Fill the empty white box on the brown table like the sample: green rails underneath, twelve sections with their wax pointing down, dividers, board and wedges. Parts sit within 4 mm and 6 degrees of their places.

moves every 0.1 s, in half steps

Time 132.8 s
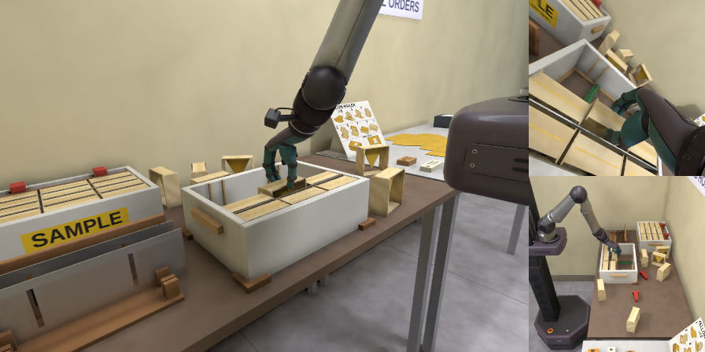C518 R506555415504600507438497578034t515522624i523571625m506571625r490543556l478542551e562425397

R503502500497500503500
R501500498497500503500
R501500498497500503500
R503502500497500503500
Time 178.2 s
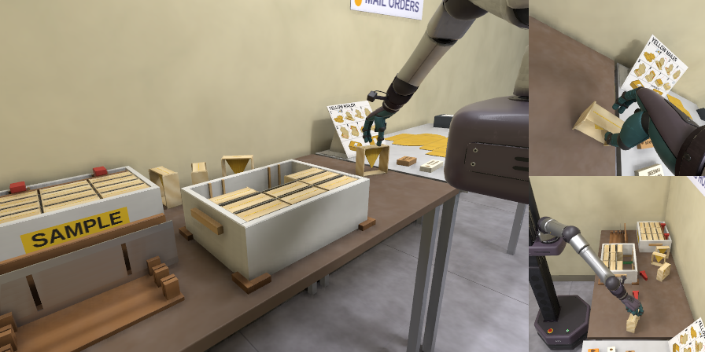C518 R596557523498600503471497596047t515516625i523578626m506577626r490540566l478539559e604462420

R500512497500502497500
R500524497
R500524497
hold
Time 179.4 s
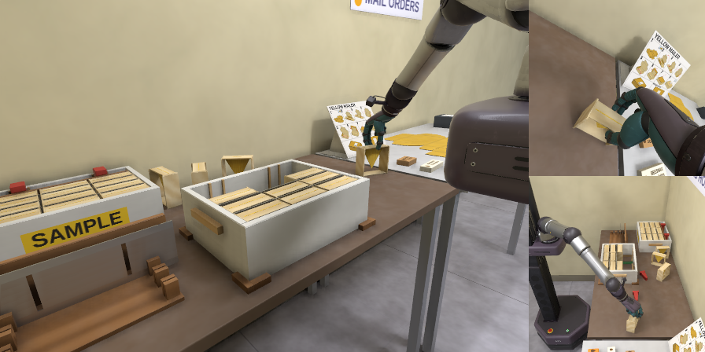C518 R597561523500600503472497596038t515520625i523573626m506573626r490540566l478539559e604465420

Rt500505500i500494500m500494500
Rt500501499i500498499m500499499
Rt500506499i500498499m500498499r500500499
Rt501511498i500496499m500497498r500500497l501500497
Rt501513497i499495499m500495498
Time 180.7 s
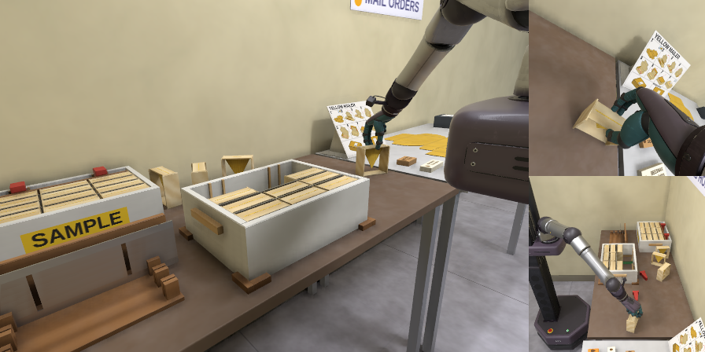C518 R597561523500600503472497596034t515521624i524571626m507571626r490540558l479540553e604465420

R500434497
R498392496r499501499l500501499
R494364492
R477352475
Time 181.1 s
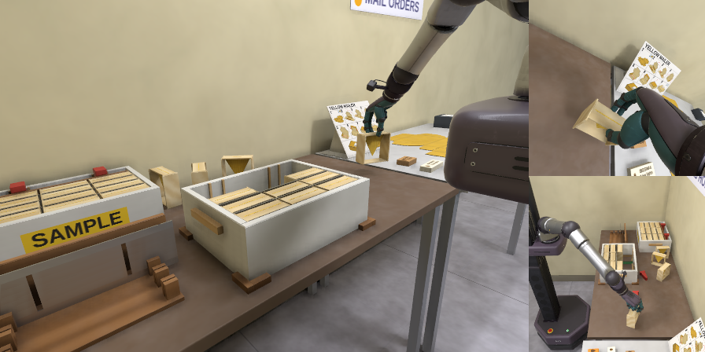C518 R596546523499600503472497596034t515521624i524571626m507571626r490542557l478541552e603454418

R457360452r500502499
R426390423500498500500
R406424401500494500500
R392460386500490500500
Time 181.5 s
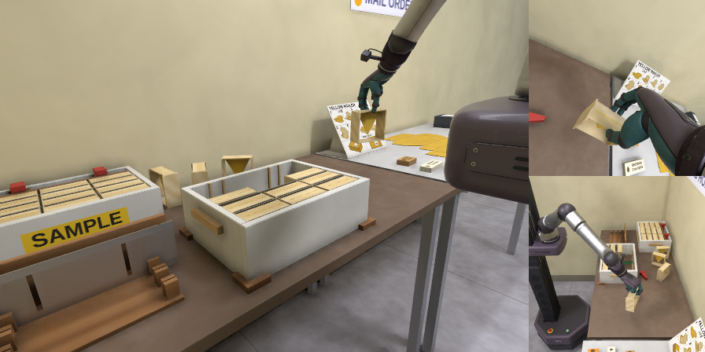C518 R586526513499600503471497596034t515521624i524571626m507571626r490543556l478541551e597433408

R386482381500488497500
R383494378500486497500
R383498378500484497500
R385498377500482500500
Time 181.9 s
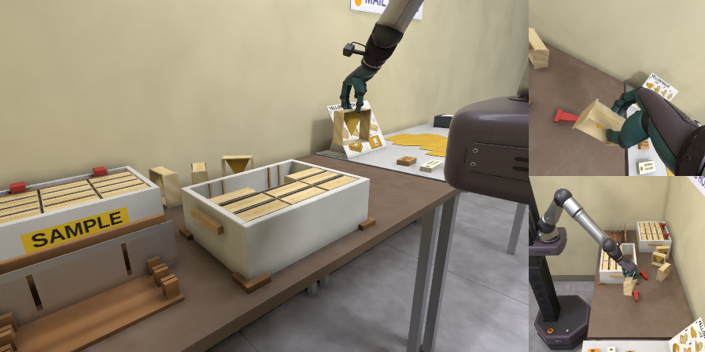C518 R566524493501600504463496593034t515521624i524571626m507571626r490543556l478541551e590419397

R386498378500482500500
R385498379501482498500
R385500379500482497500
R383500378500482497500
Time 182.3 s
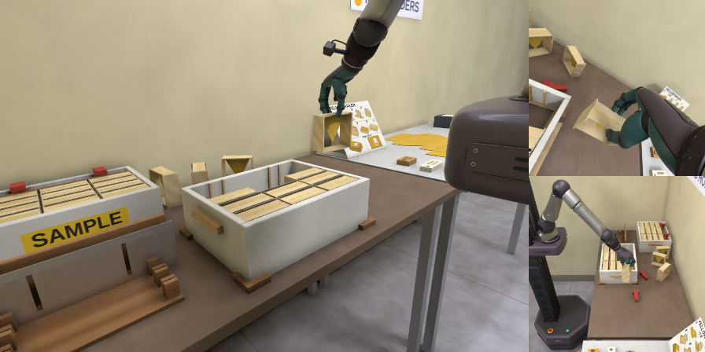C518 R545524472501600505454496588034t515521624i524571626m507571626r490543556l478541551e583411388

R386498378498482499500
R386498378501482498500
R388498379501484498500
R385498379501484498500
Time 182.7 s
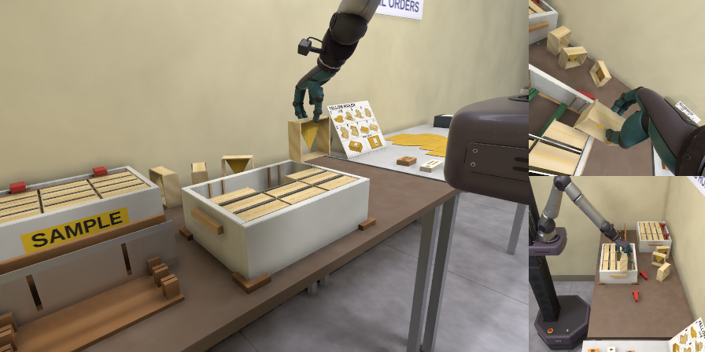C518 R525524452502600506445496583034t515521624i524571626m507571626r490543556l478541551e572407377

R385498379498486499500
R391500385498488499500
R399504394
R420510415
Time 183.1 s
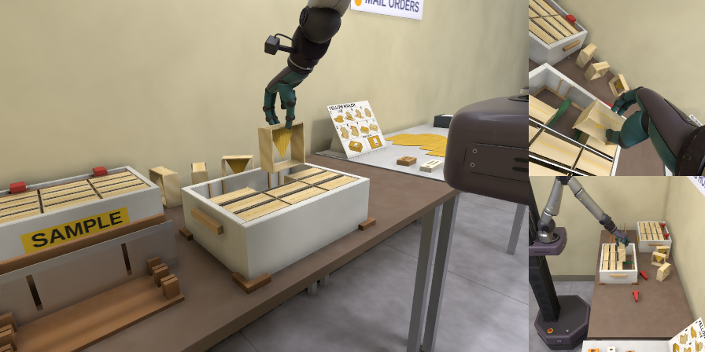C518 R506524432502600505439497579034t515521624i524571626m507571626r490543556l478541551e556405364

R443514440
R471512467
R489506485
hold
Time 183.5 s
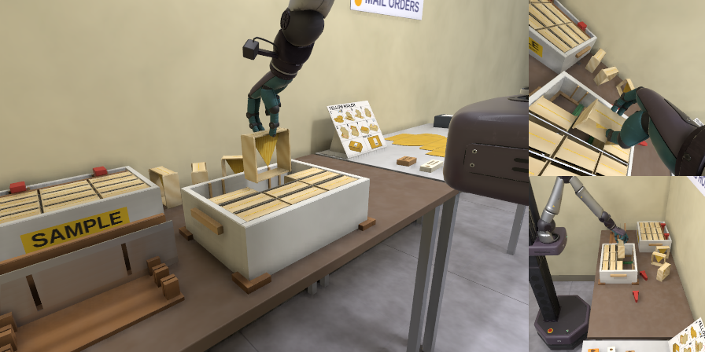C518 R498526424502600505439497579034t515521624i524571626m507571626r490543556l478541551e549407357

Rt502512498i499494499
hold
hold
R503500500502500501500
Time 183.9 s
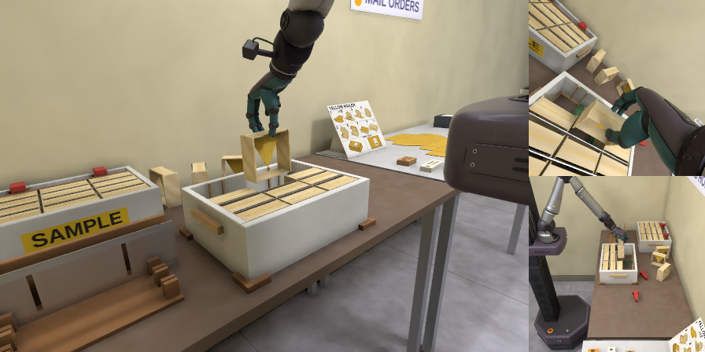C518 R498526424502600505438497579034t516521624i524571626m507571626r490543556l478541551e549407357

R503502500
R503514503501498498500
R502532504500498497500
R502556504
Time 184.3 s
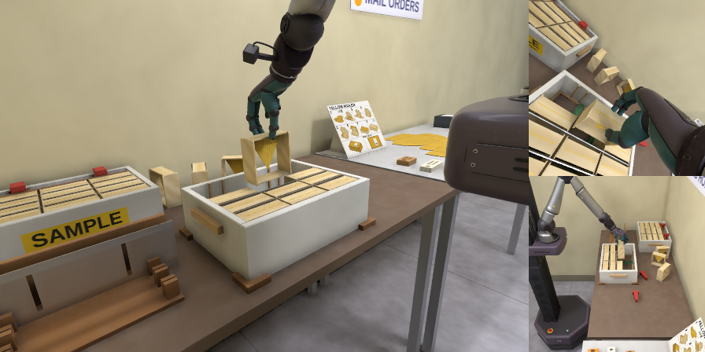C518 R498529425503600506438497578034t516521624i524571626m507571626r490543556l478541551e548408359

R503576503
R504590501
R504592501e476552577
R506584500e480552570
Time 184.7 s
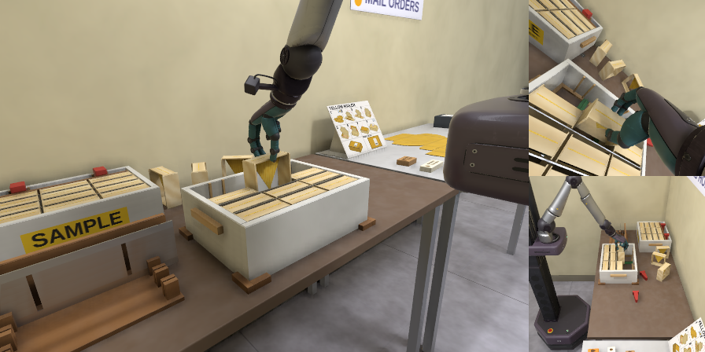C518 R498543425504600505438498578034t516521624i524571626m507571626r490543556l478541551e543415370

R506570500e483546557
R504544498e488532535
R503520500e494516519
Re498506506
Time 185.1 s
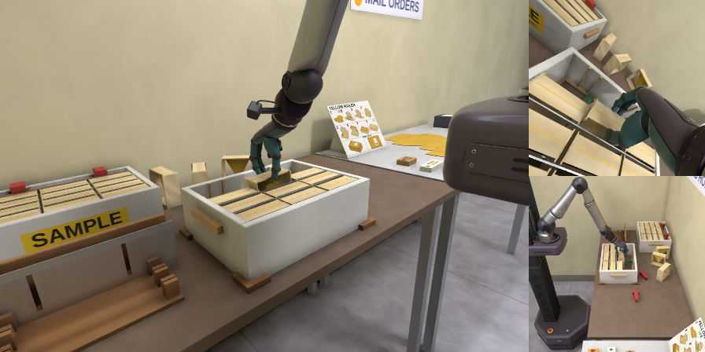C518 R498553425503600505438498578034t516521624i524571626m507571626r490543556l478541551e541421377

hold
hold
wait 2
Rt500512498m500494498
R504500501
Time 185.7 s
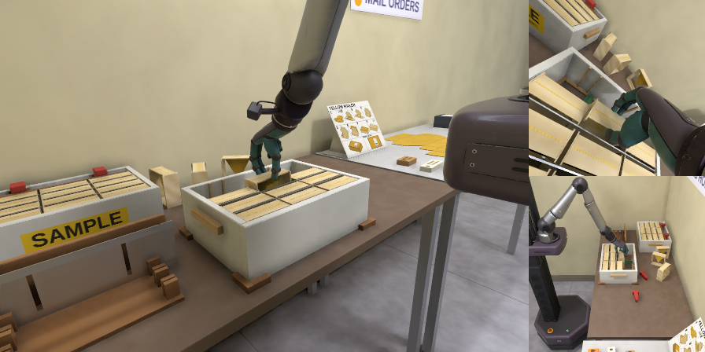C518 R498553425503600505438498578034t516521625i524571626m507571625r490543556l478541551e541421377

hold
hold
hold
R503504500498500499500
R502510501497502500500
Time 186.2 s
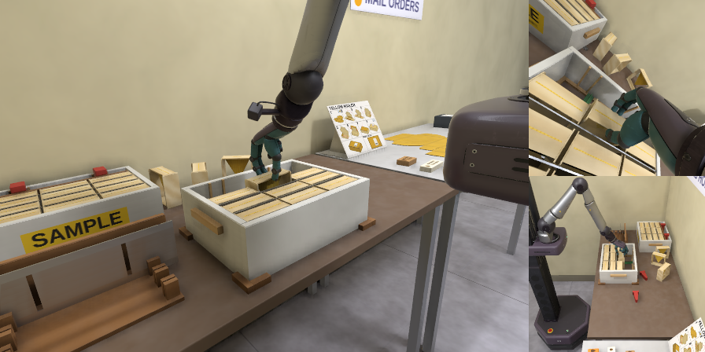C518 R498553425503600505438498578034t516521625i524571626m507571625r490543556l478541551e541421377

R502510501496502502500
hold
R503502500497500503500
R501500498497500503500
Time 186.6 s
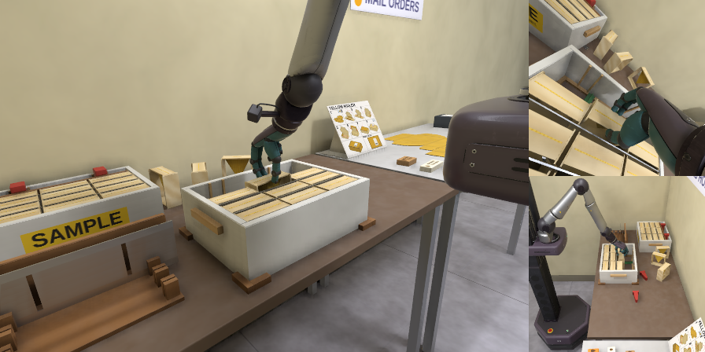C518 R498555426503600503438499579034t516521625i524571626m507571625r490543556l478541551e541422379

R503502500497500503500
R504502501497500503500
R506504502496500502500
R506506502493500499500
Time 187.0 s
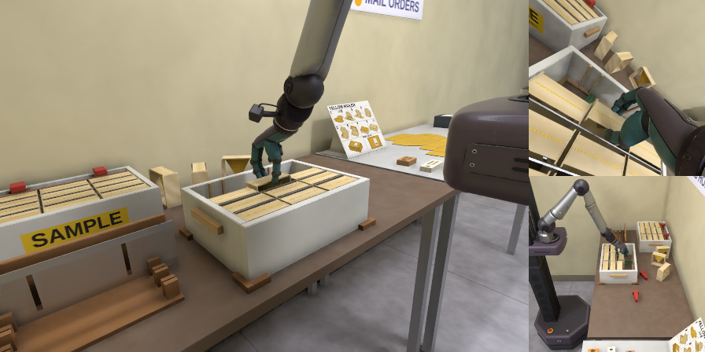C518 R498555426501600502438499579034t516521625i524571626m507571625r490543556l478541551e543423382

R506506505490500497500
R505506504488500495500
R505504504488500492500
R504502501488500492500
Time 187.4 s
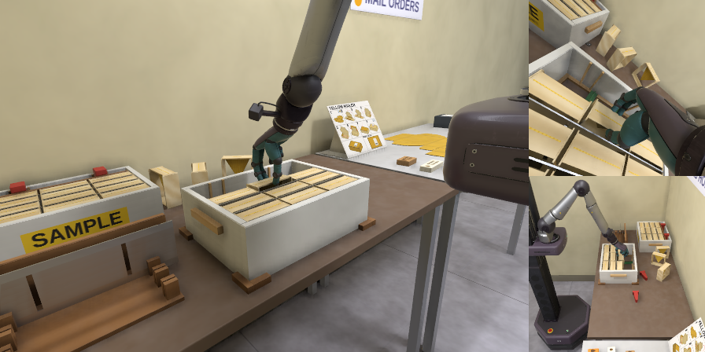C518 R499557426504600495439506579034t516521625i524571626m507571625r490543556l478541551e543423383

R503500500
R504500498495500496500
R504502498
hold
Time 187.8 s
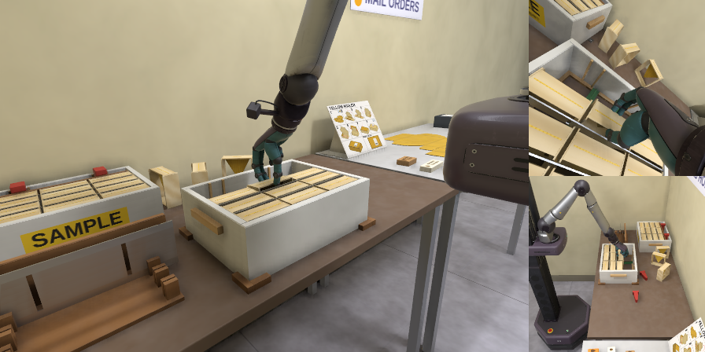C518 R499557426507599491439511578034t516521625i524571626m507571625r490543556l478541551e542424382

hold
hold
R503496500t500509498i499495499m500496499
Rt500503500i500498500m500499500
R503494500t500499500i500501500m500501500
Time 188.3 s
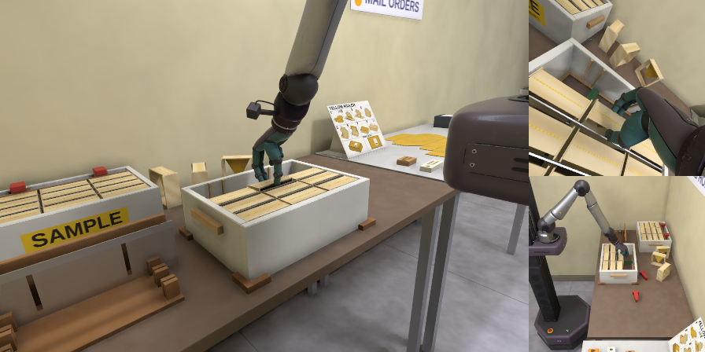C518 R499557426507599491439511578036t516520625i524571626m507571626r490543556l478541551e542424382

R503492500t500497500i500503500m500503500
R503484500t500496500i500504500m500504500
R503478500t500498500i500504500r500499501l500499501
R501470498r500500503l500499504
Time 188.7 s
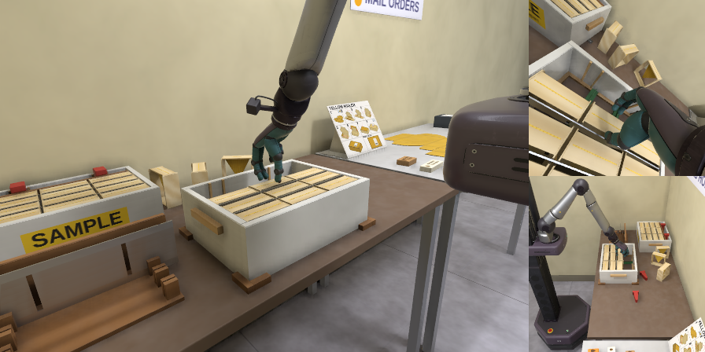C518 R500555426507599491439511578043t516517625i524575626m507575626r490543557l478541552e542422380

R501468498r500498506l500499503
R501474498r500499503l501498503
Rt499501500r500497504l501498503
Rr500498504l501499503
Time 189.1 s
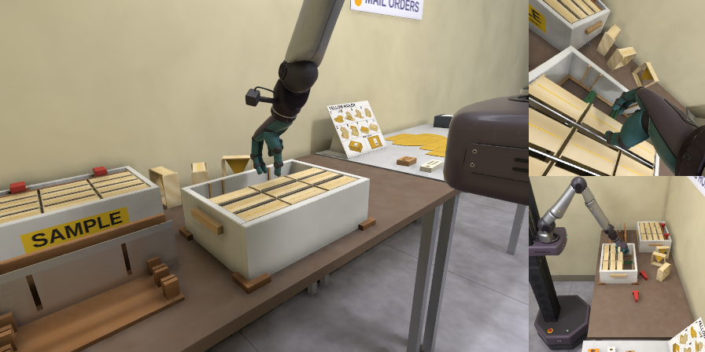C518 R499551426507599491439511578043t515518625i524576626m507575626r490540562l479539556e543420377

hold
Rl500500502
R503498500r500501502
Rt500499500i500501500
Rt500493501i499508502m499505501r500499505l501500502
Rt500482501i498516501m499515501r499500524l502496512
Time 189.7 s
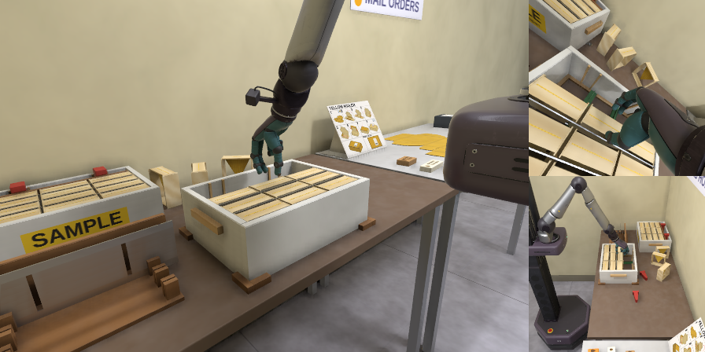C518 R499551426507599491439511578046t515516625i524578626m507576626r490540567l479538559e543420377

Rt500475499i498524499m498522501r497524549l499510539
Rt500477497i498521496m498523499r497561549l494543547
Rm498517498r498560530l491562530
Rr500541506l494551506
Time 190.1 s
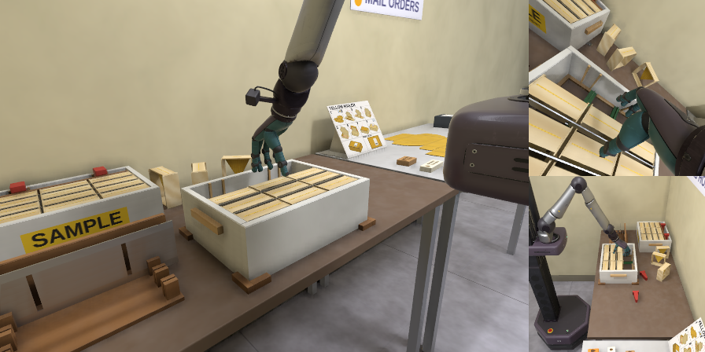C518 R499551426507599491439511578096t515490623i521602625m504603626r487589623l474575610e543420377

Rr501517498l499527494
Rl500511495
Rr500504499l500506497
hold
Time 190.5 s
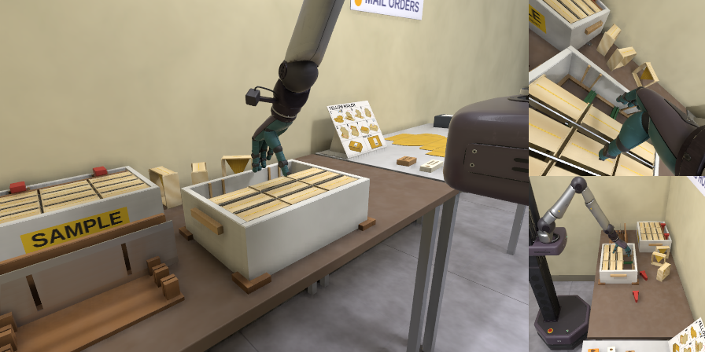C518 R499551426507599491439511578096t515488623i521601626m504606625r488606621l472602603e543420377

hold
hold
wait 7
R502498494t500502501i500502500m500498501r500498500l500499500
R508494470t500517502i500491500m500487501r500487500l501491505
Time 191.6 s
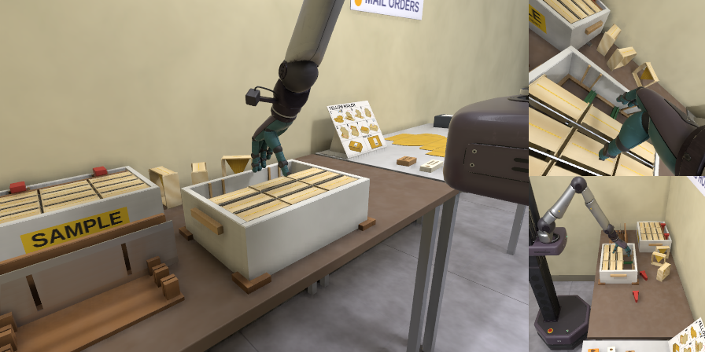C518 R500551425507599491439511578096t515489623i521602625m504605626r488605621l472603603e543419377

R514490438502498501500m500488500
R524490396503496503500i500489499m500490499r500488500
R528494366505494504500t500508499i500490499m500489499r500488500l500490504
R527496346503494505500t500510499i500489500m500488500r500487500l500489502
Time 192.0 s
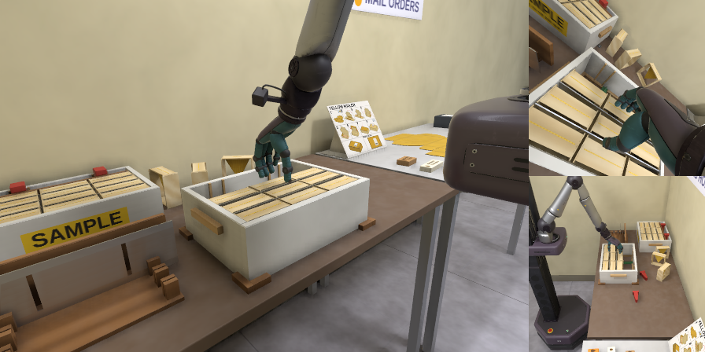C518 R503550408505600493437509577065t515507625i521586625m504589625r488587621l472591609e544415371

R519498337502492504500t500511499i500487500m500488500r500488500l500488501e492474433
R499498336503492503500t500512500i500488500m500488500r500488500l500489500e478482418
R477500337503492503500t500510500i500488500m500488500r500488500l500489500e466492402
R453500343505492504500t500509500i500488500m500488500r500488500l500488500e458500387
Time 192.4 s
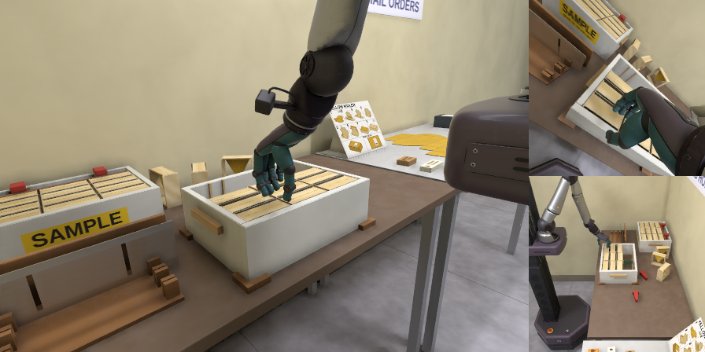C518 R501549380503600496433506574036t515521624i521571625m504573625r488572621l473575609e541411357

R434500350505494504500t500509500i500490500m500488500r500489500l500489500e458508380
R420500357505494504500t500509500i500495500m500495500r500495500l500495500
R409500364503494503500t500503500i500497500m500495500r500496500l500495500
R404498372503492503500t500503500l500497500
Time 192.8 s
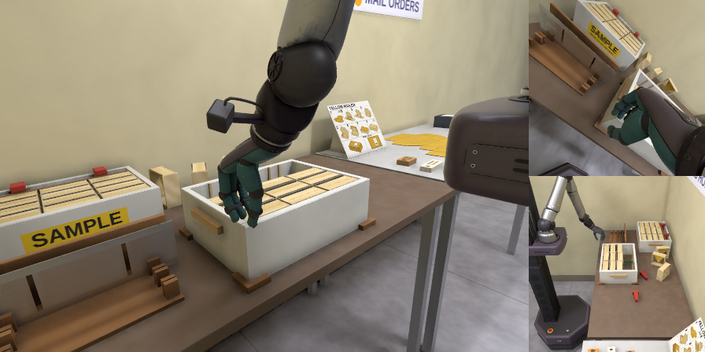C518 R486550356502600499430502572020t515529624i521563625m504564625r488564622l472566609e534413337

R404498385502494504500i500498500m500499500r500499500
R421498408502496504500t501507498i500496499m500499499
R440498432t501501500i500499500m500499500
R465498462t501504499i500498499m500498500
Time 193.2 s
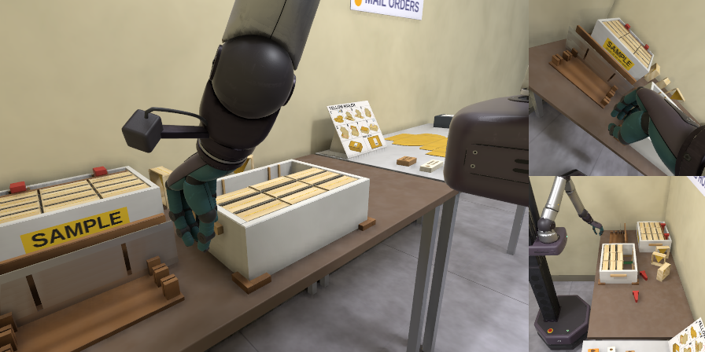C518 R472549340500600500429500570014t515532624i521561625m504563625r488563622l472565609e531417326

R484498481500498500500t500499500i500501500m500501500
Rt500499500i500502500m500500501
R501498498t499498501i500502501m500501500
hold
hold
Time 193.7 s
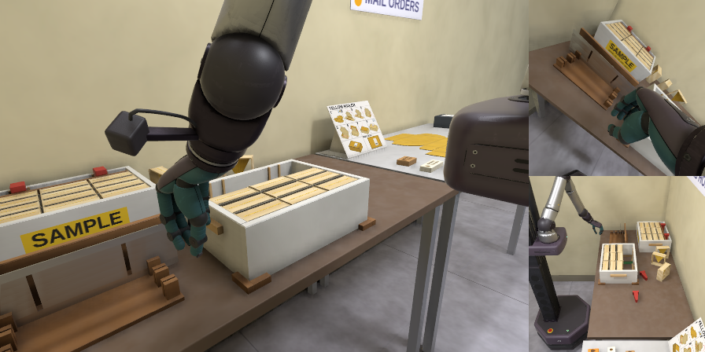C518 R471549339500600500428500569016t515531624i521562626m504563625r488563622l472565609e530418325

hold
B501500500
Rm500499500 B506503500
B517509500
B529516500
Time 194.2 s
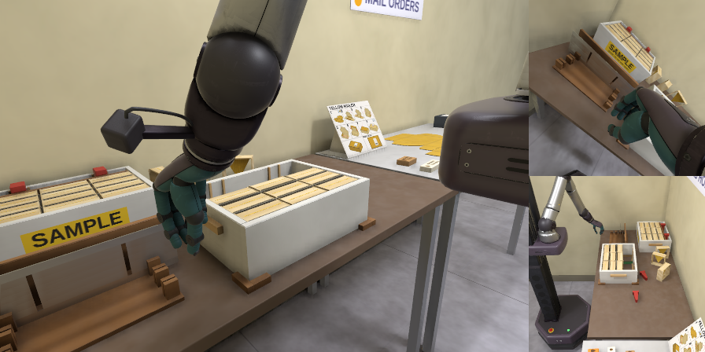C518 R469549340500600500428500569016t515531624i521562626m504562625r488563622l472565609e527418327

B539522500
B547526500
R500500503 B552528499
B553529499
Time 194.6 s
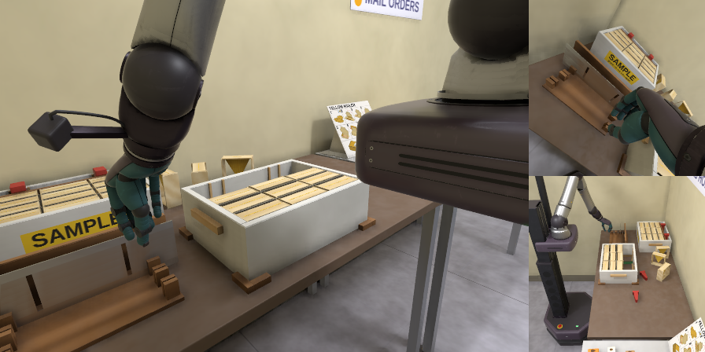C518 R447550349500600500428500570016t515531624i521562626m504562625r488563622l472565609e506418335

B552529500
B550528500
B544524500
B535520500
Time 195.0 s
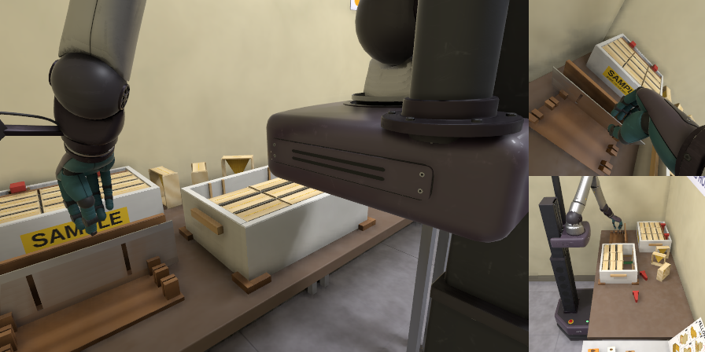C518 R423550359500600500428500570016t515531624i521562626m504562625r488563622l472565609e483418345

B524514500
B513507500
hold
hold
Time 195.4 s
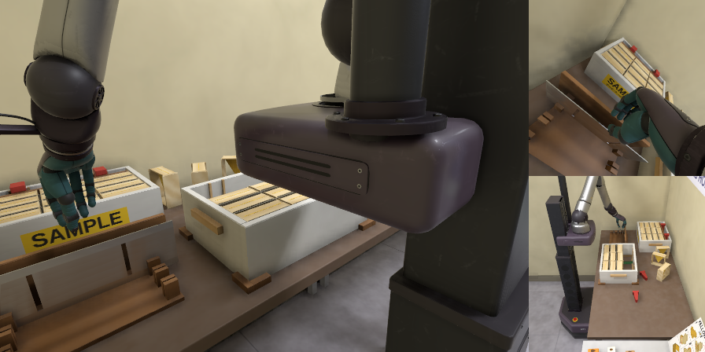C518 R417549361500600500428500570016t515531624i521562626m504562625r488563622l472565609e476417348

hold
hold
hold
hold
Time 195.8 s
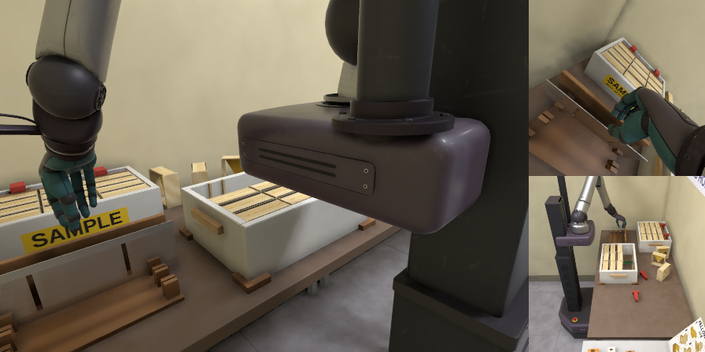C518 R417550361500600500428500570016t515531624i521562626m504562625r488563622l472565609e476418348

hold
hold
R501524498
R501546496
R500562494
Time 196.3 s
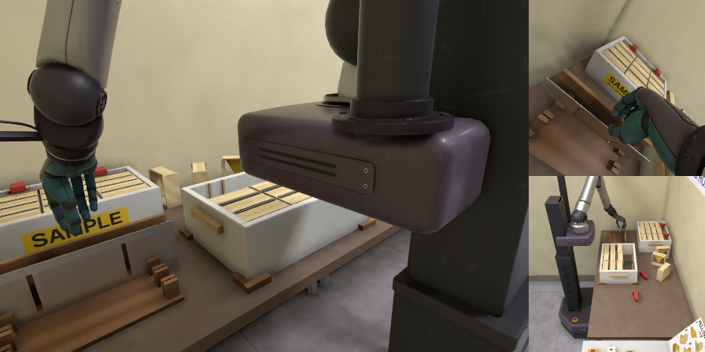C518 R417553361500600500428500570016t515531624i521562626m504562625r488563622l472565609e473420347

R500558494
R500540497
R501518498
hold
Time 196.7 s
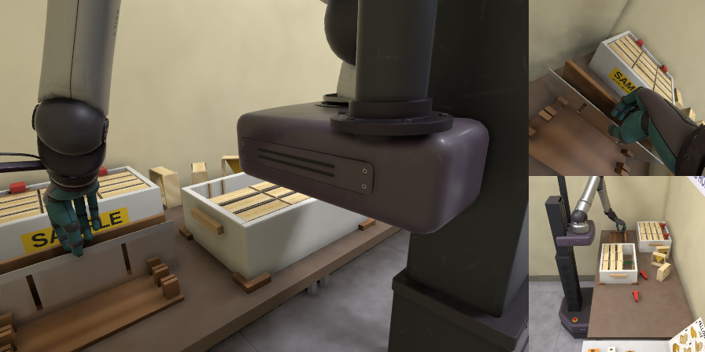C518 R416561361500600500428500570016t515531624i521562626m504562625r488563622l472565609e468426345

hold
R503512500t500505500i500494500m500496500r500495500l500495500
R501524498
R501522498t500505500i500494500m500495500r500495500l500495500
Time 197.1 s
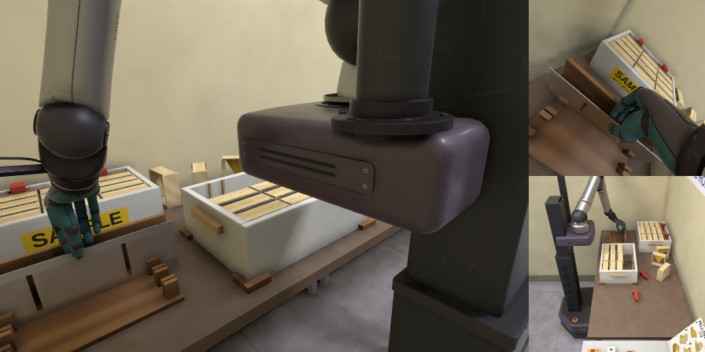C518 R416563360500600500428500570009t515534624i521558626m504559625r488560622l472561609e467428345

R501512498t500505500i500494500m500495500r500495500l500494500
R503502500t500504500i500494500m500495500r500495500l500495500
Rt500505500m500495500r500495500l500495500
Rt500502499m500501500r500493500l500494500
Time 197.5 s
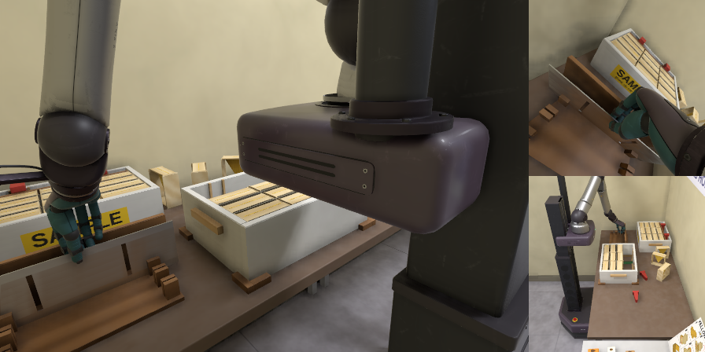C518 R416564360500600500428500570000t515538625i521553627m504553625r488554622l472555609e466429345

Rt501508497i500494497m500500499r500494500
Rt502515494i499490496m500498498
Rt502519492i499488495m500496498
Rr500497498
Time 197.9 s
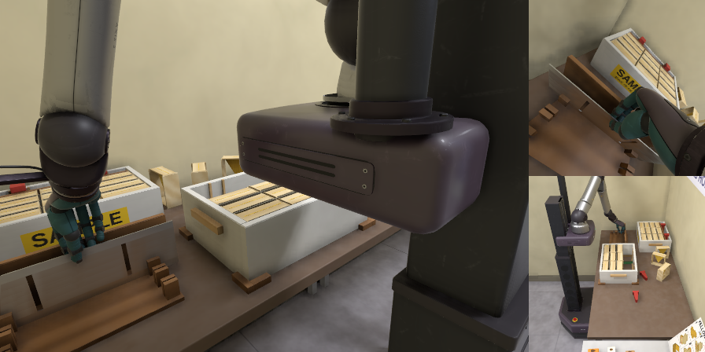C518 R416564360500600500428500570000t515540624i521553626m504552624r487549622l472550609e466429345

Rt501517493r501496498l501499500
Rt501516494i499487495
hold
hold
R503470500
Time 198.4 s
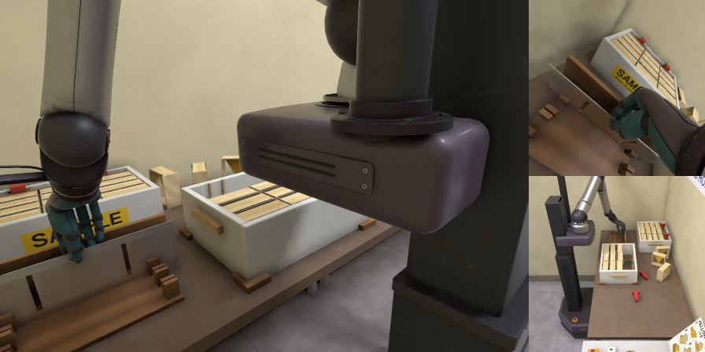C518 R416564360500600500428500570000t516540624i522553626m504552624r488549622l473549609e466429345

R503438500
R503398500
R504372501
R506356511
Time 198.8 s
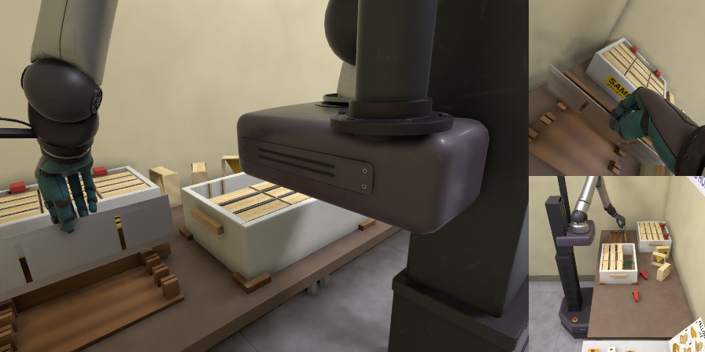C518 R416547360500600500428500570000t516540624i522552626m504552624r488549622l473549609e475418347

R516356527501498498500
R531380561500490497500
R548412597497478497500
R559450625494460495500e582456558
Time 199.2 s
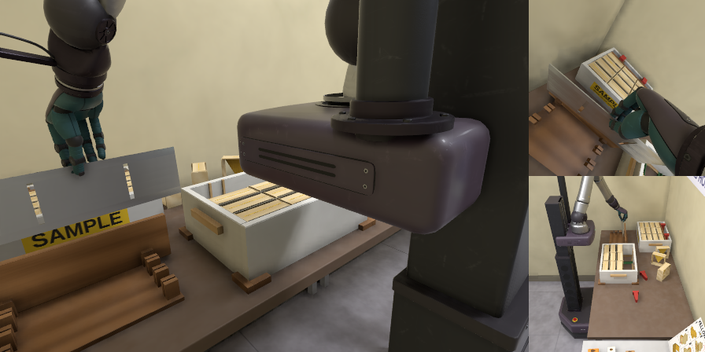C518 R421528372501600499423501564000t516540624i522552626m504552624r488549622l473549609e493405357

R563474629494448495500e564472558
R554490602494452495500e543484558
R542496571495464496500e531492561
R530498547497474497500e529498570
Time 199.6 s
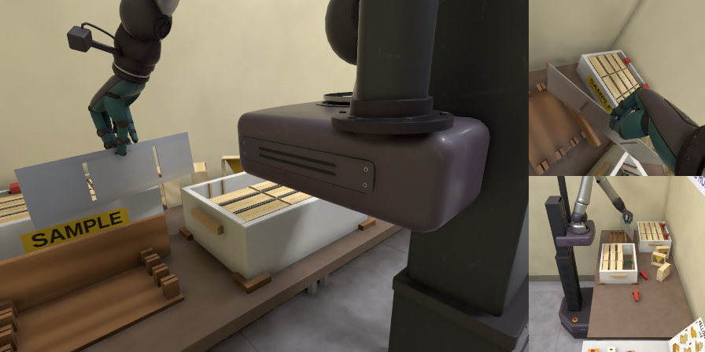C518 R430526388505600496409506542000t516540624i522552626m504552624r488549622l473549609e502401367

R527500539498478499500
R525500538498480499500
R525500538497480497500
R526498541497480497500
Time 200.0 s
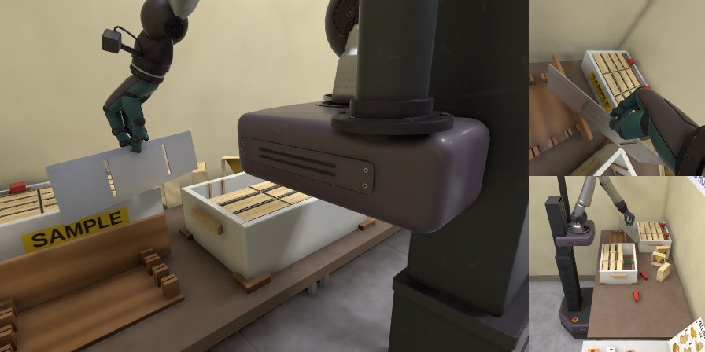C518 R434527395507600496405508530000t516540624i522552626m504552624r488549622l473549609e509402382

R532496546497478497500
R536496547497476497500
R538496548497476497500
R539494550497476500500e593556607
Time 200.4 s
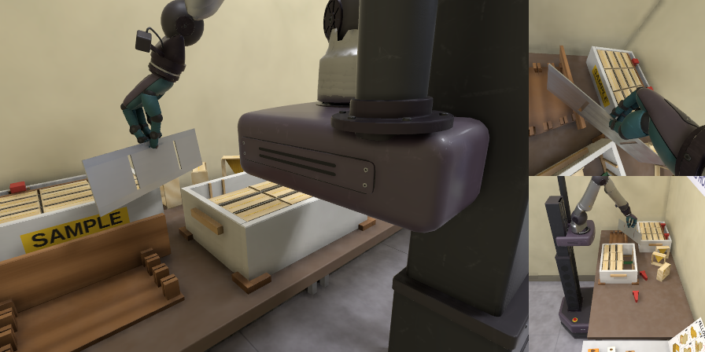C518 R440527403510599495402510517000t516540624i522552626m504552624r488549622l473549609e522408404

R545494558496484499500e599560593
R567496576494502498500e616560576
R592498592494524495500e635562558
R614498601492542493500e638546527
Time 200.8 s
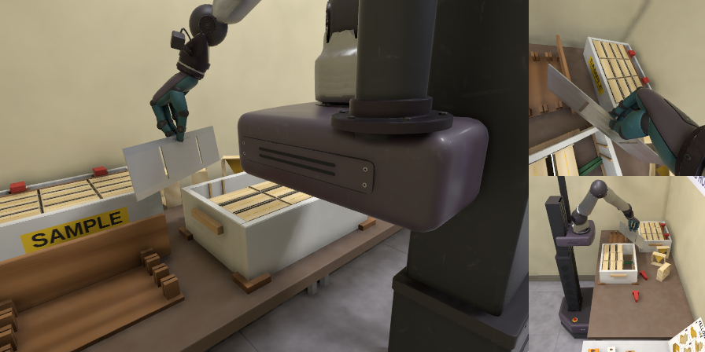C518 R452526416511599492403512520000t516540624i522552626m504552624r488549622l473549609e542418417

R624498599492552491500e623522492
R628498594492554491500e605502467
R628504587492550491500e591498459
R624510580494538495500t499516493i498487494
